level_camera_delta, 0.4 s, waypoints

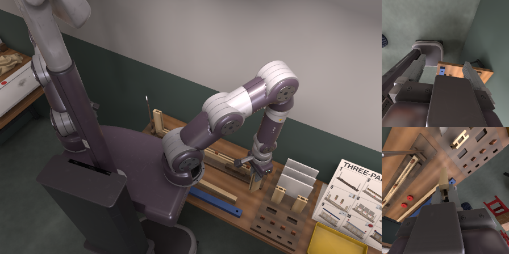R 235 1052 595, 1 100 -1, 46 -1 -89, 18. L -493 1073 890, 0 100 -1, 49 1 87, 94. Base. Camera 1276, -1 78 62, 100 2 0

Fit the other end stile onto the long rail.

R482498557502564500482 L500500500500500500500
